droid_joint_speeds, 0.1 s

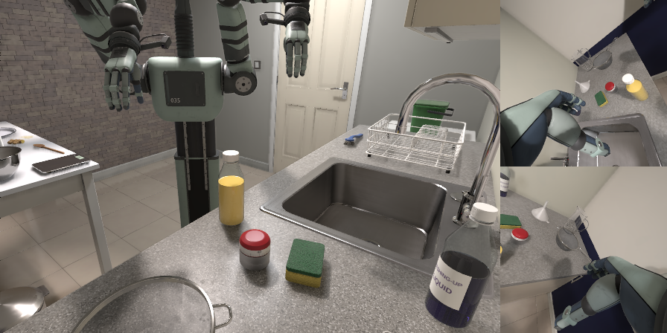R joints 144 12 56 92 57 -13 -4, 554 -48 292, 4 8 -100, 100 -5 4, 81, tips 13 -10 103, 18 89 104, 3 90 105, -11 90 102. L joints 162 -14 -55 103 -62 -28 2, 465 316 356, 0 0 -100, -100 10 0, 74, tips 13 4 105, 18 -82 106, 3 -83 105, -11 -83 102. Torso joints 783. Camera 1191 169 395, -93 6 -37, 6 100 1

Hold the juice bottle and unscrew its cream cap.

[-0.26, 0.12, 0.15, 0.59, -0.22, 0.93, 1.03, 0.00, 0.000, 0.000, 0.000, 0.000, 0.000, 0.000, 0.000, 0.000, 0.000, 0.000, 0.000, 0.000, -0.24, 0.22, 0.27, -0.19, -0.23, 0.14, -0.47, 0.30, 0.001, -0.168, -0.005, 0.000, 0.110, 0.003, 0.000, 0.071, 0.000, 0.000, 0.020, -0.001, 0.000]
